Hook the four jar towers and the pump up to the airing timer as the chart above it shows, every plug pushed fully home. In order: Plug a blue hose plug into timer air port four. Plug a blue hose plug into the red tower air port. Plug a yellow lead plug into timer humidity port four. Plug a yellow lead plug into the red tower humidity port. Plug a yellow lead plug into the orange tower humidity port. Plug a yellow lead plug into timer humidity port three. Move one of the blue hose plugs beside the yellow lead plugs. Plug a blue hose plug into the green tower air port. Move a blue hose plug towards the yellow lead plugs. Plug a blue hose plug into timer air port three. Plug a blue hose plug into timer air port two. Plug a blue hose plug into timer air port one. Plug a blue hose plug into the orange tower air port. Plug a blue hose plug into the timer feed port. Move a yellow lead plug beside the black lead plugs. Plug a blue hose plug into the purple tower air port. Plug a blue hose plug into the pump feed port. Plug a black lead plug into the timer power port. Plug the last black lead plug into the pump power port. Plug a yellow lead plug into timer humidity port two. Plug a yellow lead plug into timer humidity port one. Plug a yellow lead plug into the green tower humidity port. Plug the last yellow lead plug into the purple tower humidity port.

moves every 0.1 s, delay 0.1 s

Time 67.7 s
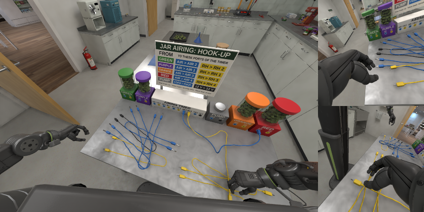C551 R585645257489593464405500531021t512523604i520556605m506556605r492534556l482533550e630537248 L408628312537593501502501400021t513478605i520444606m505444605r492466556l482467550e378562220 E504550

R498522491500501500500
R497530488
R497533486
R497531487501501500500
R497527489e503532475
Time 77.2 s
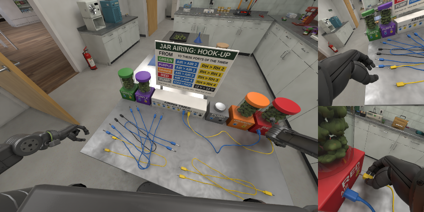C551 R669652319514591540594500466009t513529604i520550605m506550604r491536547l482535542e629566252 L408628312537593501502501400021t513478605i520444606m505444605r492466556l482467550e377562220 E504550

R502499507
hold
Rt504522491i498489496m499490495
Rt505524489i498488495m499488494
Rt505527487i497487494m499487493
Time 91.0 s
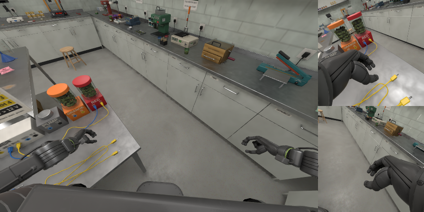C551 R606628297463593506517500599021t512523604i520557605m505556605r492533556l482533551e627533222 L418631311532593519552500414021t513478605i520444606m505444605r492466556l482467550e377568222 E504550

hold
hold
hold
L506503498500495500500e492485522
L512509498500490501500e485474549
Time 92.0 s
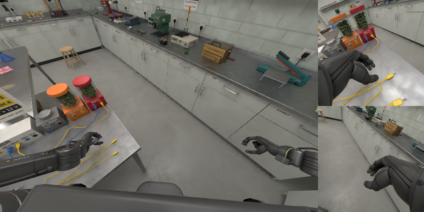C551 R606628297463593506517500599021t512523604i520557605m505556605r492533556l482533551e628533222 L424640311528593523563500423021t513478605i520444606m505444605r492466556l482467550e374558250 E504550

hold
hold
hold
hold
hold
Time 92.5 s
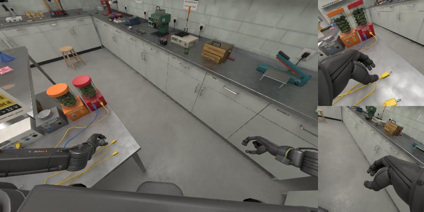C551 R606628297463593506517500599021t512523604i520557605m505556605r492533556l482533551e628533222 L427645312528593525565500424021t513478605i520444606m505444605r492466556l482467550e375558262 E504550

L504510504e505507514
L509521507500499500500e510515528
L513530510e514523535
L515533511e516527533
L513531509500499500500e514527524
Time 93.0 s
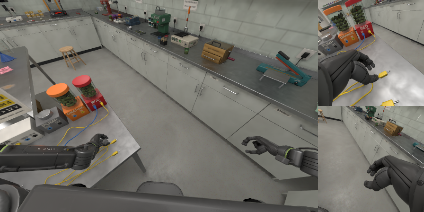C551 R606628297463593506517500599021t512523604i520557605m505556605r492533556l482533551e628533222 L429650314528593525566500425021t513478605i520444606m505444605r492466556l482467550e378561268 E504550

L510527507t500496500i500504500m500503500e512524517
L506518503t500494500i500506500m500505500e507517508
L503510501t500494500i500506500m500505500e503510502
Lt500494500i500507500m500506500
Lt500499500i500502500m500503500
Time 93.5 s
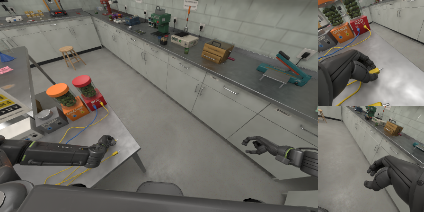C551 R606628297463593506517500599021t512523604i520557605m505556605r492533556l482533551e628533221 L433659317528593525566500425012t513473605i520449606m505448605r492466556l482467550e382570274 E504550

Lt501488496i499506497m500505498r500500499l501500499
Lt502477490i498511495m499509495r500500497l501500498
Lt503470485i497515493m499513493
Ll501500498
Lt504472487i497516494r500500498l501500498
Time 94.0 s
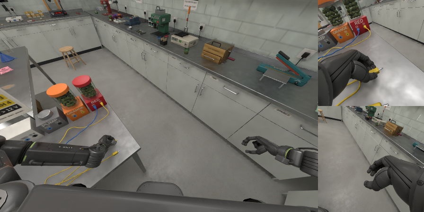C551 R606628297463593506517500599021t512523604i520557605m505556605r492533556l482533551e628533222 L433660317528593525566500425008t513471604i520450605m505450605r492466553l482467549e382570274 E504550

Li498516493m499513494r500500498
Lr500500498l500500498
L499499499
L499489499r500500498l500500498
L498475500500499500500e490490483
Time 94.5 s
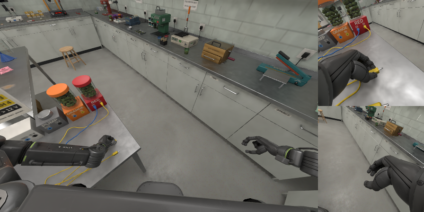C551 R606628297463593506517500599021t512523604i520557605m505556605r492533556l482533551e628533222 L433659317528593525566500425008t513471604i519451605m506450605r492467551l482467546e382570274 E504550

L492457504500496500500t502479492i499512496m499509496r500500498l500499498e485481473
L483444509499492499500t502480492r500499498
L470442517497484496500t503477490i499513495m499511495
L461447523494477492500t503474488i498514494m499512494l500499499
L457464525491470486500t504472486i497515493m499513493r500499499
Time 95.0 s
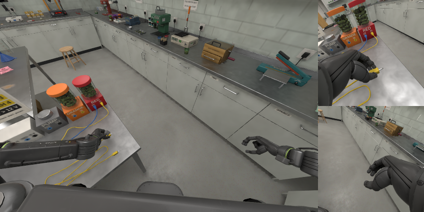C551 R606628297463593506517500599021t512523604i520557605m505556605r492533556l482533551e628533222 L427642321527593526574498433008t513471604i521451606m506450605r492466548l482466544e377563265 E504550

L457480525489466481500
L459494524489464477500l500499500
L459500523491463475500r499499499
L459503522494463474500
L459504521496463474500
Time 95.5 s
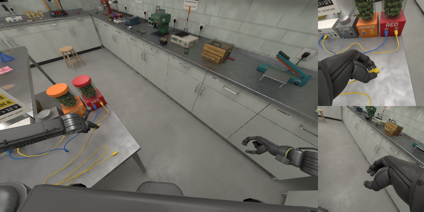C551 R606628297463593506517500599021t512523604i520557605m505556605r492533556l482533551e628533221 L411636331539588528591467474008t513471604i521451605m506450605r492465547l482465543e375557258 E504550

L460505521499463473500
L460505521501464473500
L460506520504464474500
L460506520507464474500
L461507520510463475500
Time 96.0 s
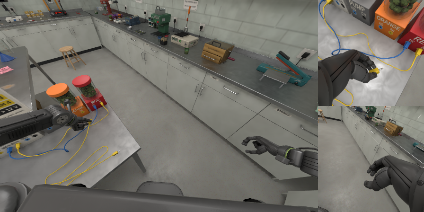C551 R606628297463593506517500599021t512523604i520557605m505556605r492533556l482533551e628533221 L396638340550571550574435517008t513471604i521451605m506450605r491464547l482465543e375556258 E504550

L461511520511464477500
L463525521511469481500
L466538522510475486500
L470539523507484491500
L475532522e512520532
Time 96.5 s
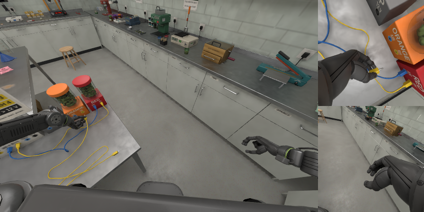C551 R606628297463593506517500599021t512523604i520557605m505556605r492533556l482533551e628533222 L381646350540549578541415532008t513471604i521451605m506450605r491464547l482465543e376559262 E504550

L482519516
Lt505472486i496515493r500499500
hold
Lt504479492i498512496m499510496
Lt504480492m499509496
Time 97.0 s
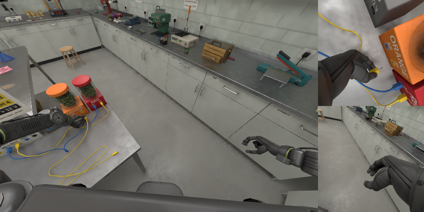C551 R606627296463593506517500599021t512523604i520557605m505556605r492533556l482533551e628533221 L375652355537546581538413532008t514471604i518450605m505450604r491464547l482465543e379564270 E504550

Lt503480492i499513495
hold
hold
L501499499
hold
L501499499
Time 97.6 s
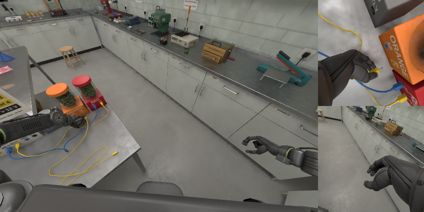C551 R606627297463593506517500599021t512523604i520557605m505556605r492533556l482533551e628533221 L375652356537546581538413532008t514472604i520451606m505450605r491464547l482465543e379564270 E504550

hold
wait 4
L496499503
L492499508500499500500t501480492
L488499512
L488500513
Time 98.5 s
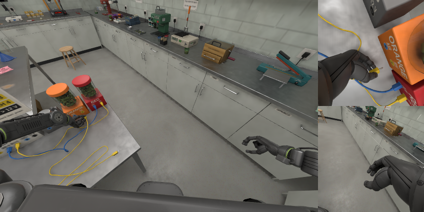C551 R606627297463593506517500599021t512523604i520557605m505556605r492533556l482533551e628533221 L374652357537546581538413532008t514472604i520451606m505450605r491464547l482465543e379564271 E504550

L490499510
L494499506
L497499502
hold
hold
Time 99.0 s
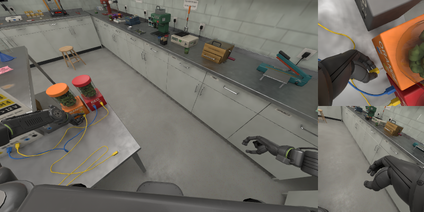C551 R606627296463593506517500599021t512523604i520557605m505556605r492533556l482533551e628533221 L371652360536546581537413533008t513472604i520451606m505450605r491464547l482465543e381567274 E504550

hold
L500500501499498500500
L499501503499496500500
L498501505
L497500505
L495499506
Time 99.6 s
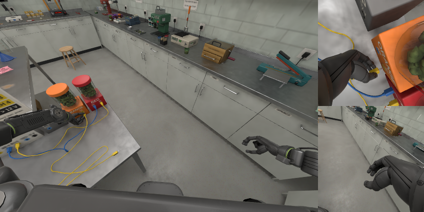C551 R606627297463593506517500599021t512523604i520557605m505556605r492533556l482533551e628533221 L371652362534547581537414535008t513472604i520451606m505450605r491464547l482465543e382567275 E504550

L494499507500499500500
L494499506t503478491
hold
Lt504475489i497514494m500511495
Lt506473488i497515494m500513494
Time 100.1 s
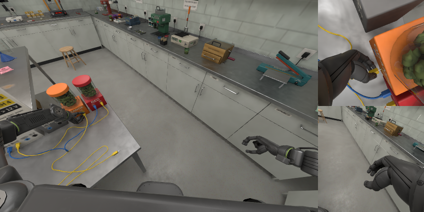C551 R606627297463593506517500599021t512523604i520557605m505556605r492533556l482533551e628533222 L369652364533547582536414535008t512471604i520451605m505450605r491464547l482465543e383569278 E504550

Lt505472487i497516493m499513494
Lt506472487
L500499502500500499500t507467482i498518491m498515492
L499497503498498498500t509458472i498524487m499521488
L498496505497495497500t509457470i497525486m499521487
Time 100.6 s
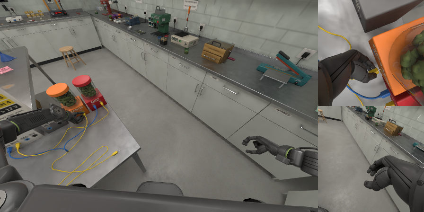C551 R606628297463593506517500599021t512523604i520557605m505556605r492533556l482533551e628533222 L369652364533547582536414536007t512471604i520451605m504450605r491464547l482465543e383569278 E504550

L497496507499493499500m499522487
L497498509502493501500i495525486
L496499509503497503500
L494499509503501502500
L492498510500503500500
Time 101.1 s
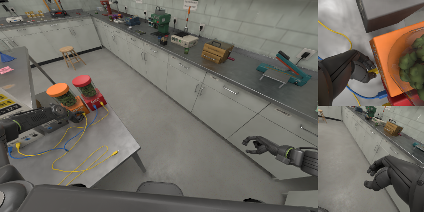C551 R606627297463593506517500599021t512523604i520557605m505556605r492533556l482533551e628533222 L368652365528548583533414539007t510470604i519451605m505450605r491464547l482465543e383569280 E504550

L491497511499503498500
L494497509499500498500
L496498509501498499500
L497499509502497500500
hold
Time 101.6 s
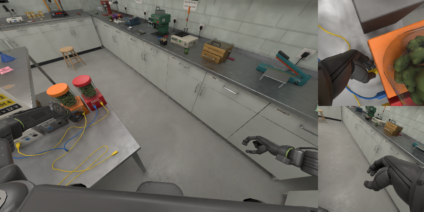C551 R606628297463593506517500599021t512523604i520557605m505556605r492533556l482533551e628533222 L366652366531549581532414540007t509470603i519451605m505450605r491464547l482465543e385570282 E504550

hold
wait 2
L498499504t505475489i498513495m499512494
L499500501t501500500i500501500m500501500
L500500500t500501500i500499500m500499500
L500499499t501502500i500499500m501499500
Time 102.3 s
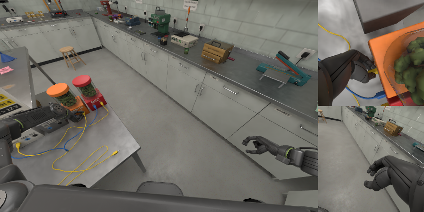C551 R606628297463593506517500599021t512523604i520557605m505556605r492533556l482533551e628533222 L366652366529549582532414539008t509470604i519450606m504449605r491464547l482465543e384570281 E504550

L497493491t501501500i500498500m500498500
L495485480t501502500i500497500m500498500
L496470466t502506500i500494499m500495499r500502502l500501502
L503457456500501500500t502505501i501496500m500495500r500501503
L521449456498506502500m500498500r500502506l501502504
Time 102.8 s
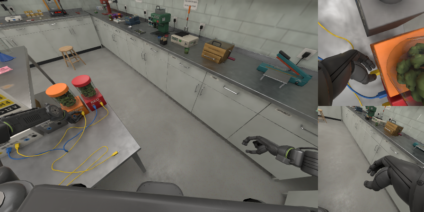C551 R606628296463593506517500599021t512523604i520557605m505556605r492533556l482533551e628533221 L366648360529548583532414539016t510475604i519446605m505445605r491464547l482465543e381565273 E504550

L540450462495512504500t502501500m500501500l500500503
L560463478492520508500m500502500r500500503l500500503
L574477492491526512500r500500502l500500502
L582488504490530515500r500500502
L586494509491532516500e507501532
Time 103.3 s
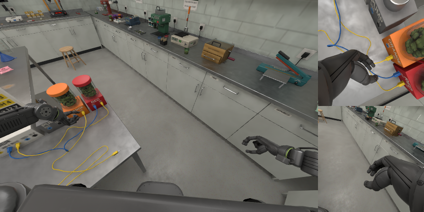C551 R606627297463593506517500599021t512523604i520557605m505556605r492533556l482533551e628533222 L381632348538556573545419538021t512478604i520444606m505444605r491466553l481466548e375556258 E504550

L588496510492533517500l500500501e512504541
L588497510494533518500r500500501e517505549
L588497509495533518500e522508553
L588497509497532519500e527508556
L588498509499532519500l501501500e534506560
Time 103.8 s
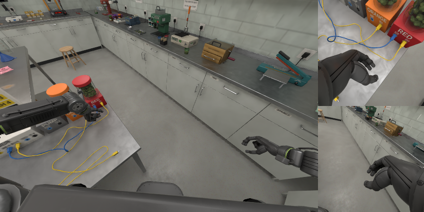C551 R606628297463593506517500599021t512523604i520557605m505556605r492533556l482533551e628533221 L416632351549573547575437519021t512478604i520444606m505444605r491466555l481466549e379558273 E504550

L589498509501532519500
L589498509503533519500
L589498509504533518500e554503559
L590499508506533518500e562496558
L590499508508533517500e570485556
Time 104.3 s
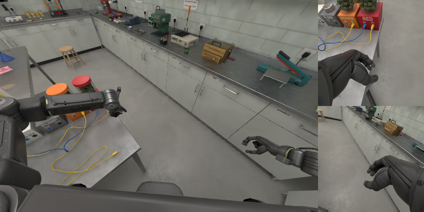C551 R606628296463593506517500599021t512523604i520557605m505556605r492533556l482533551e628533221 L450632354544586526590460482021t512478604i520444606m505444605r491466556l482467550e395560296 E504550

L589499507510533516500e574486549
L587498507511533515500e575491540
L586498507512532514500e574497531
L582498506513531513500e570501523
L570499505512527510500e561501516
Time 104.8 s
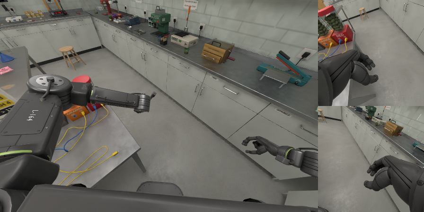C551 R606628296463593506517500599021t512523604i520557605m505556605r492533556l482533551e628533221 L485632357534592519578484440021t512478604i520444606m505444605r491466556l482467550e423557315 E504550

L555499503510521507500
L534499502506513504500
hold
L505500499501503500500
L500500499
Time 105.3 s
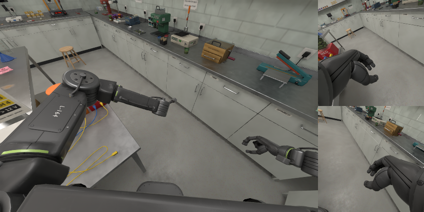C551 R606628296463593506517500599021t512523604i520557605m505556605r492533556l482533551e627533221 L506631359529593522560500420021t512478604i520444606m505444605r491466556l482467550e440557319 E504550

hold
hold
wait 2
L498499499
L497499499
hold
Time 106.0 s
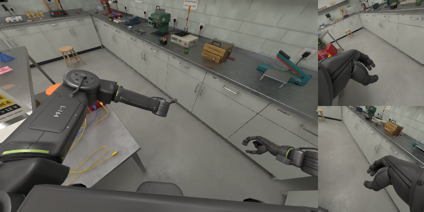C551 R606628296463593506517500599021t512523604i520557605m505556605r492533556l482533551e628533221 L506631359530593522559500419021t512478604i520444606m505444605r491466556l482467550e441557319 E504550

hold
hold
hold
B496504500
B490510500
B483517500
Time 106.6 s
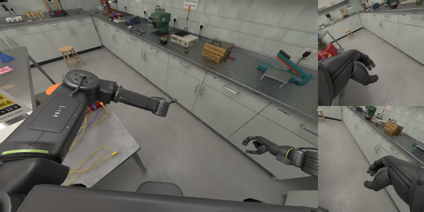C551 R606628296463593506517500599021t512523604i520557605m505556605r492533556l482533551e627533221 L505632358530593521559500419021t512478604i520444606m505444605r491466556l482467550e440557319 E504550

B476524500
B469531499
B464536499
B459541500
B455545500
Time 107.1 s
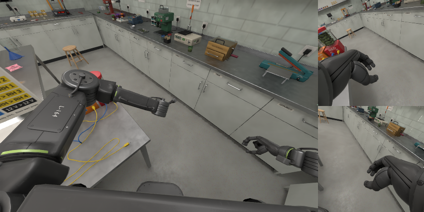C551 R606627296463593506517500599021t512523604i520557605m505556605r492533556l482533551e629533222 L505631358530593522559500419021t512478604i520444606m505444605r491466556l482467550e442556321 E504550

B452548499
B451549499
B450550500
B450550500
B452549499
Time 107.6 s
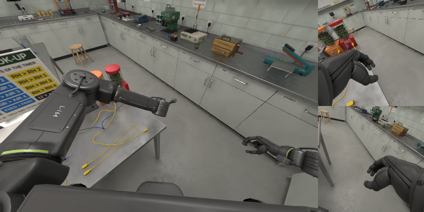C551 R606627296463593506517500599021t512523604i520557605m505556605r492533556l482533551e630533223 L506631359530593522559500419021t512478604i520444606m505444605r491466556l482467550e443557322 E504550

B454546499
B458542500
B462538500
B468532499
B474526499
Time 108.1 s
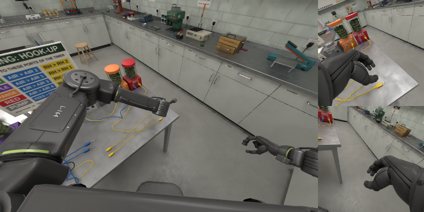C551 R606627297463593506517500599021t512523604i520557605m505556605r492533556l482533551e628533222 L506631359530593522559500419021t512478604i520444606m505444605r491466556l482467550e441557320 E504550

B481519500
B488513500
hold
hold
hold
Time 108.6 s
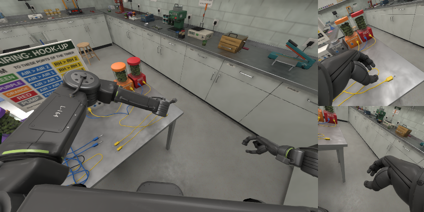C551 R607627297463593506517500599021t512523604i520557605m505556605r492533556l482533551e629533222 L506631359530593522559500419021t512478604i520444606m505444605r491466556l482467550e441557320 E504550

hold
hold
hold
hold
hold
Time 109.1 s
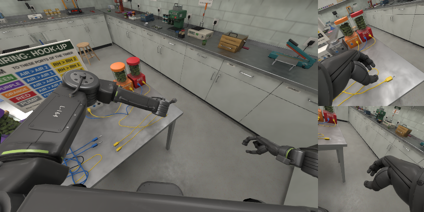C551 R606627296463593506517500599021t512523604i520557605m505556605r492533556l482533551e628533221 L506631359530593522559500419021t512478604i520444606m505444605r491466556l482467550e440557319 E504550

hold
hold
hold
hold
L501511501
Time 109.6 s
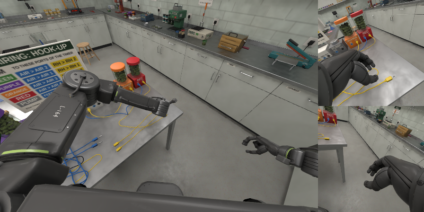C551 R606628296463593506517500599021t512523604i520557605m505556605r492533556l482533551e627533221 L506631359530593522559500419021t512478604i520444606m505444605r491466556l482467550e440557319 E504550

L503524504
L506535506
L507536506e517525498
L505527504e513519498
Le508509499
